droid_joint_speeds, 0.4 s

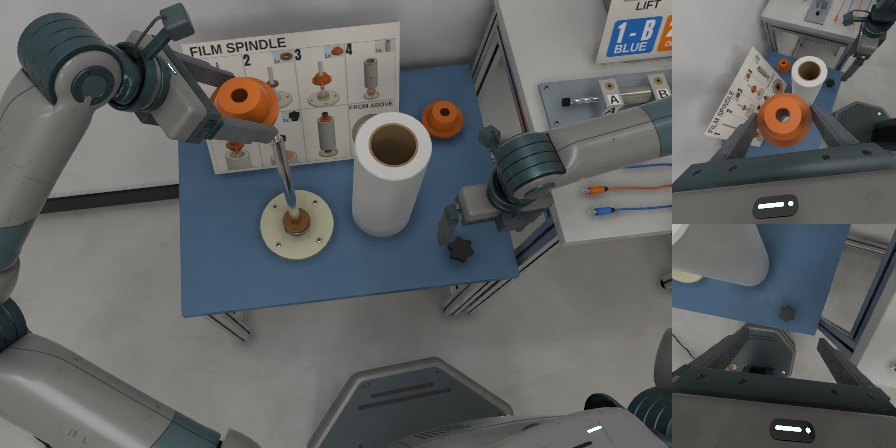R joints 101 37 -90 132 -79 89 -84, 431 -131 212, 0 0 -100, -1 -100 0, 128. L joints 110 53 -72 100 116 -86 -9, 589 220 474, 24 -51 -82, -90 -43 0, 95. Torso joints 506. Camera 180 165 1096, 33 -5 -94, -19 -98 -1

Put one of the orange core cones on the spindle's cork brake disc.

[0.00, 0.00, 0.00, 0.00, 0.00, 0.00, 0.00, 0.00, -0.02, -0.06, -0.03, 0.13, -0.04, 0.10, 0.12, 0.33, -0.002]
